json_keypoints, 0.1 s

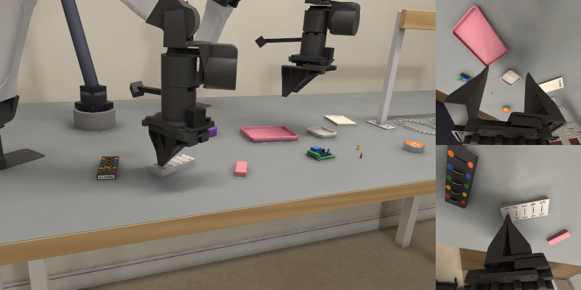R 322 -121 26, 0 2 -100, 13 99 2, 0. L 396 294 109, 1 -1 -100, -3 100 -1, 75. Camera 739 -606 281, -49 81 -33, 84 54 5
{"right": {"points": [322.5, -123.5, 146.3, 320.6, -131.4, 26.1, 323.2, -111.5, 26.5]}, "left": {"points": [394.7, 294.9, 229.4, 394.3, 341.5, 109.0, 397.0, 246.5, 109.7]}}

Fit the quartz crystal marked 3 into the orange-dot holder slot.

{"left": {"points": [394.7, 294.8, 229.4, 394.3, 341.4, 109.1, 397.0, 246.5, 109.8]}}
